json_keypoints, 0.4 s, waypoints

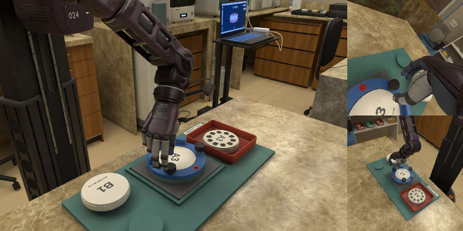R 500 -242 86, 0 0 -100, 7 -100 0, 40, tips 13 13 105, 20 65 106, 5 65 105, -8 34 55, -18 33 50. Base. Camera 699 -678 427, -34 82 -45, 92 39 0
{"arm": {"points": [500.9, -242.7, 206.4, 498.4, -212.4, 86.5, 502.4, -271.9, 86.2], "thumb": [12.8, 13.0, 104.6], "index": [20.2, 65.3, 105.6], "middle": [5.3, 65.1, 105.1], "ring": [-8.3, 33.9, 55.4], "little": [-18.3, 32.9, 50.0]}, "base": [0.0, 0.0, 0.000]}

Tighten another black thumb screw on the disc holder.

{"arm": {"points": [513.0, -215.6, 219.0, 494.7, -191.1, 99.2, 529.6, -239.2, 98.8], "thumb": [12.6, 13.1, 104.6], "index": [20.1, 66.1, 105.2], "middle": [5.3, 64.7, 105.3], "ring": [-8.3, 33.9, 55.5], "little": [-18.1, 32.9, 50.1]}, "base": [-0.1, 0.1, 0.000]}
